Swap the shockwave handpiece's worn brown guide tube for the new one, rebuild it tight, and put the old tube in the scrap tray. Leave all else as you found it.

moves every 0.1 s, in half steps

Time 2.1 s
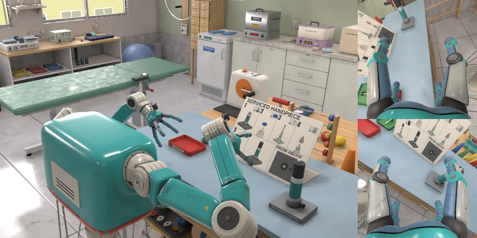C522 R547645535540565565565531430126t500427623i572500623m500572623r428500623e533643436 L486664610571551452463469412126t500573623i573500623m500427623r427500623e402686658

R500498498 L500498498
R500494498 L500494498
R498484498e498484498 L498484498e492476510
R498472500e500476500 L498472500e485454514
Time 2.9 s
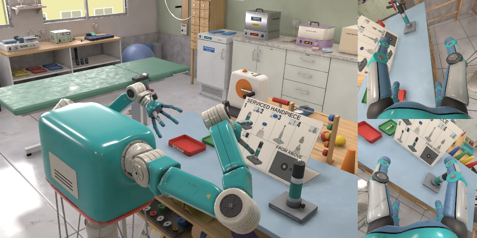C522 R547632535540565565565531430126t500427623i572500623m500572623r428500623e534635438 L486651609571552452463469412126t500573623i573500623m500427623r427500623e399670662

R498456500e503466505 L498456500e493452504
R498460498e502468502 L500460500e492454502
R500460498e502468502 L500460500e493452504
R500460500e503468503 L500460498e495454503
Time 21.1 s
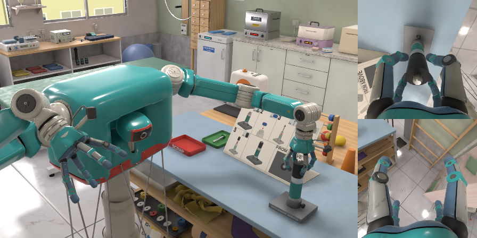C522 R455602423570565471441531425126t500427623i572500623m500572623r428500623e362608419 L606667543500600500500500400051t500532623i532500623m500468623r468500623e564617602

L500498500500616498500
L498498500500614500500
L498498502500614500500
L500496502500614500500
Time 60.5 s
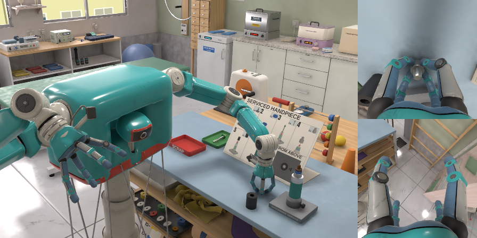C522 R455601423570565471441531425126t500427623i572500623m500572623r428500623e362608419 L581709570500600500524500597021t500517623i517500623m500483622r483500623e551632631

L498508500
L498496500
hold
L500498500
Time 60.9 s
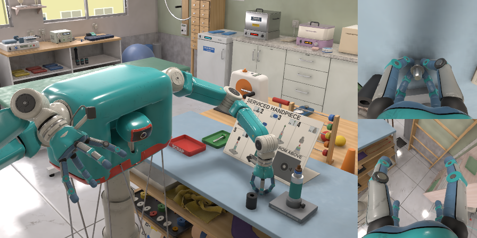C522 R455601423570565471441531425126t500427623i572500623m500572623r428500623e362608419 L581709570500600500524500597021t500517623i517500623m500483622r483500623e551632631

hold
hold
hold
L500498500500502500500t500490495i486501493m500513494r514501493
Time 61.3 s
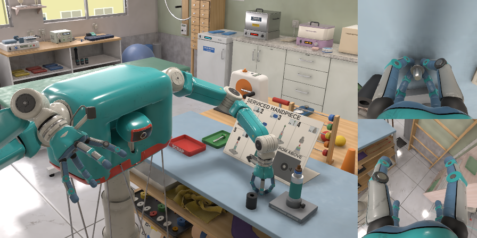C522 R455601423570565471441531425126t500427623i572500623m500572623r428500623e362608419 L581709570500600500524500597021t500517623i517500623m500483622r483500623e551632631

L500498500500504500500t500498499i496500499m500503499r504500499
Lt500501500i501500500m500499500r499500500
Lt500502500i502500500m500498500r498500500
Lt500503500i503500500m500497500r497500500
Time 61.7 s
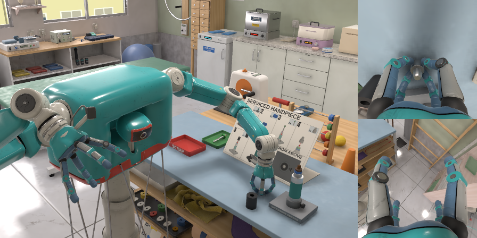C522 R455601423570565471441531425126t500427623i572500623m500572623r428500623e362608419 L581709570500600500526500597025t500519623i519500623m500481623r481500623e551632631

L498496502t500505500i506500500m500495500r495500500
L498480502500498500500t500511500i511500500m500490500r490500500
L498458500500496500500t500509500i509500500
L500438500
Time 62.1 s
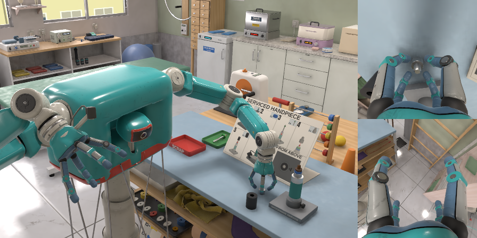C522 R455601423570565471441531425126t500427623i572500623m500572623r428500623e362608419 L581703570500600500524500597043t500529623i528500623m500472623r472500623e551630632

L500426498500498500500
L500418500500496500500
L498416500500496500500
L498414500500496500500
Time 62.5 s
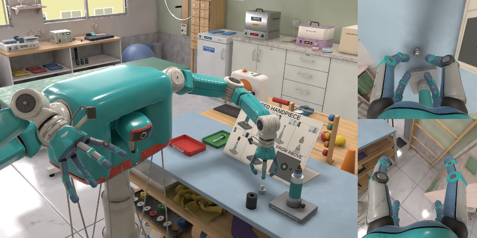C522 R455601423570565471441531425126t500427623i572500623m500572623r428500623e362608419 L581686570501600500522500598046t500530623i530500623m500470623r471500623e553622635

L498414500500494500500
L498414500500494500500
L500414498500494502500
L507414492500494502500
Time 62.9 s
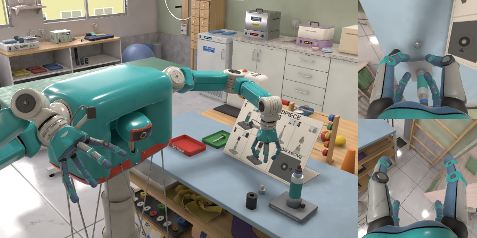C522 R455601423570565471441531425126t500427623i572500623m500572623r428500623e362608419 L581667569500600500517500599046t500530623i530500623m500470623r470500623e554613637

L515418483500494500500
L532430467500492500500
L546446449500492502500
L558470436500492500500
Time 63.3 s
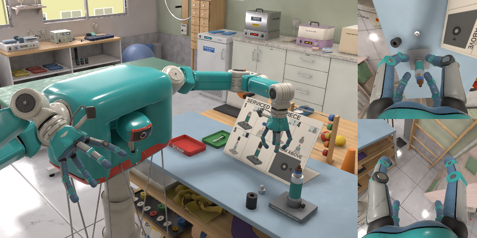C522 R455601423570565471441531425126t500427623i572500623m500572623r428500623e362608419 L589654561500600500511500599046t500530623i530500623m500470623r470500623e559609628

L567488430500494500500
L561496434500494500500
L555496441
L543498454500498498500
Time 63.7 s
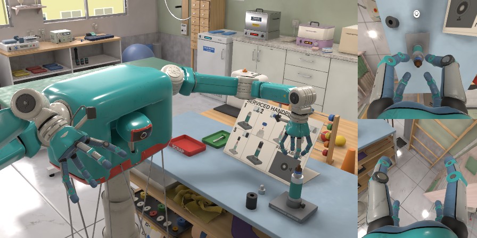C522 R455601423570565471441531425126t500427623i572500623m500572623r428500623e362608419 L603653547500600500508500600046t500530623i530500623m500470623r470500623e565611609

L532498467500498498500
L515498483
hold
hold
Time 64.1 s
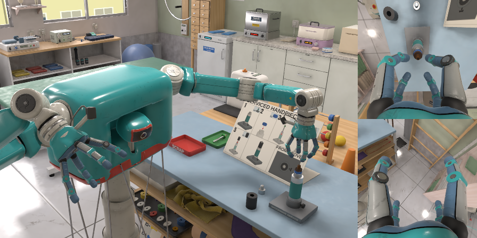C522 R455601423570565471441531425126t500427623i572500623m500572623r428500623e362608419 L606653543500600500507500600046t500530623i530500623m500470623r470500623e565610602

hold
L500498502
hold
hold
hold
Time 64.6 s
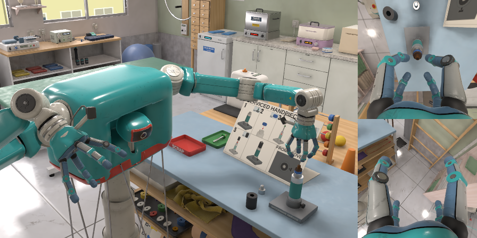C522 R455601423570565471441531425126t500427623i572500623m500572623r428500623e362608419 L606653543500600500507500600046t500530623i530500623m500470623r470500623e565610602

L500510500t500492500i494500500m500508500r505500500
L500522502t500490500m500510500
L500532502t500495500m500505500r505500500
L500536500498500500500t500495500i494500500m500505500r505500500
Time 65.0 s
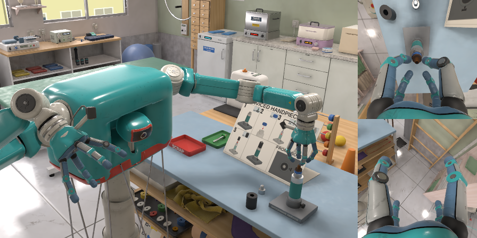C522 R455601423570565471441531425126t500427623i572500623m500572623r428500623e362608419 L606659543500600500507500600031t500522623i524500624m500478623r475500623e565612602

L498534500i495500500m500503500r505500500
L498528502t500498499i497500499m500502499r502500499
L500514500500500500500t500494497i490500496m500510496r509500496
Lt500499500i499500500m500501500r502500500
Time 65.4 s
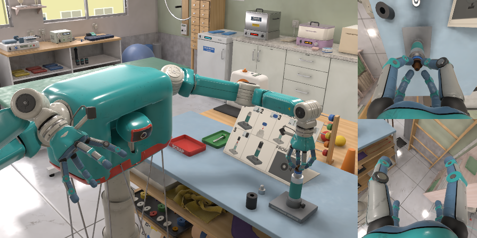C522 R455601423570565471441531425126t500427623i572500623m500572623r428500623e362608419 L606664543500600500507500600022t500518622i518500622m500483621r481500621e565615602

Lt500501501
L498496502
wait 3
Lt500495500i495500500m500504500r505500500
hold
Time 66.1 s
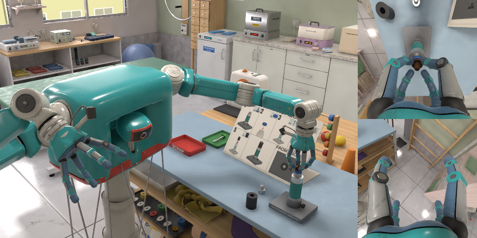C522 R455601423570565471441531425126t500427623i572500623m500572623r428500623e362608419 L606664543500600500507500600025t500519623i519500623m500481623r480500623e565615602

Lt500495500i494500500m500505500r505500500
Lt500495500i494500500m500505500r505500500
Lt500495500i494500500m500505500r505500500
Lt500495500i494500500m500505500r505500500
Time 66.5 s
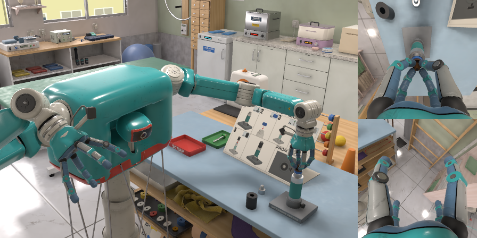C522 R455601423570565471441531425126t500427623i572500623m500572623r428500623e362608419 L606664543500600500507500600013t500513623i513500624m500487623r486500623e565615602

Lt500495500i494500499m500505500r506500500
Lt500499500i499500499m500501500r506500500
Lt500497498i493500497m500505498r505500498
Lt500491495i485500492m500513493r512500492
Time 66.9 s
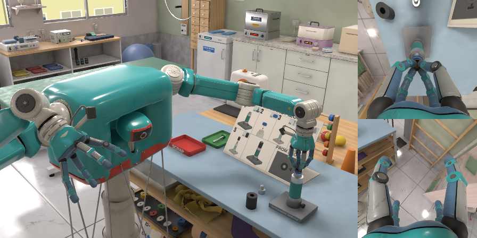C522 R455601423570565471441531425126t500427623i572500623m500572623r428500623e362608419 L606664543500600500507500600009t500511624i512500624m500488624r489500625e565615602

Lt500488493i481500489m500517490r516500489
Lt500489494m500516491r515500490
Li483500490m500515491
hold
hold
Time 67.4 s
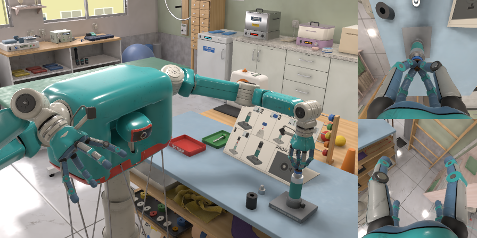C522 R455601423570565471441531425126t500427623i572500623m500572623r428500623e362608419 L606664543500600500507500600007t500510623i510500624m500490623r490500623e565615602

L498476500
L498454500
L500440500
L498434500t500489494i482500490m500516491r516500491
